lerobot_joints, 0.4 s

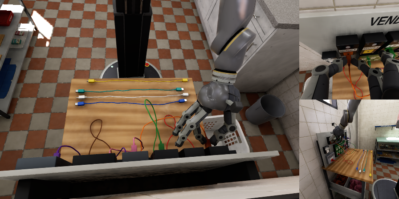R joints -19 46 0 103 75 -24 54, 759 134 1075, 67 -13 -73, -22 -97 -3, 9, tips 0 -18 176, 30 95 177, 0 15 178, -30 95 177. Torso joints 965. Camera 862 -120 1565, -45 17 -88, 16 98 11
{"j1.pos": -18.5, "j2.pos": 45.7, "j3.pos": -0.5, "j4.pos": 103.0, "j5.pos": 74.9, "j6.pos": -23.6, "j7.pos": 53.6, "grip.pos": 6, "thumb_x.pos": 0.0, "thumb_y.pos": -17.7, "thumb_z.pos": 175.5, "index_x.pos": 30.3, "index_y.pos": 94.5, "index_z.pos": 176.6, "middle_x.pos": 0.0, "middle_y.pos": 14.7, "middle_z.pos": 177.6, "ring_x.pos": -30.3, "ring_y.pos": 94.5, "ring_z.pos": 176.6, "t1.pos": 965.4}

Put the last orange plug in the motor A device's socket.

{"j1.pos": -18.3, "j2.pos": 47.1, "j3.pos": -1.2, "j4.pos": 100.7, "j5.pos": 75.9, "j6.pos": -22.5, "j7.pos": 51.6, "grip.pos": 0, "thumb_x.pos": 0.0, "thumb_y.pos": 0.3, "thumb_z.pos": 167.3, "index_x.pos": 30.3, "index_y.pos": 94.4, "index_z.pos": 176.7, "middle_x.pos": 0.0, "middle_y.pos": -14.2, "middle_z.pos": 162.9, "ring_x.pos": -30.3, "ring_y.pos": 94.4, "ring_z.pos": 176.7, "t1.pos": 965.3}
